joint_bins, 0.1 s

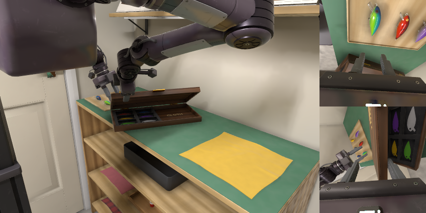R joints 74 27 -109 120 -16 -40 -2, 370 130 949, 38 65 -65, -32 -57 -76, 68. L joints 85 76 -119 102 -37 9 29, 443 309 858, 20 -40 -89, 98 12 16, 38. Torso joints 787. Base. Camera -128 -548 1202, 67 65 -36, 70 -71 1

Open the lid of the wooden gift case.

130 117 138 120 108 131 142 158 130 128 129 127 120 123 128 88 128 128 128 128
